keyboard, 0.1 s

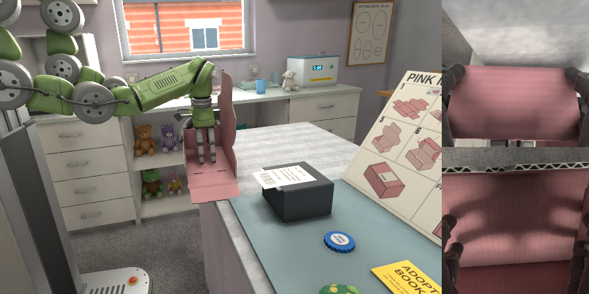R -67 327 850, -1 100 7, -13 -7 99, 126, tips 19 -73 147, 18 81 144, -18 80 145, -18 -73 147. L -80 327 945, 10 72 -69, 99 0 15, 110, tips 19 62 148, 18 -64 148, -18 -80 142, -18 77 143. Base. Camera 1208, -2 35 94, 100 5 0

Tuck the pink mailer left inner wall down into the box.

R> r15 s1 index 0 -2 1 middle 0 -1 -1 L> x15 thumb 0 3 -1 index 0 -4 -1 middle 0 -3 -2 ring 0 3 -2
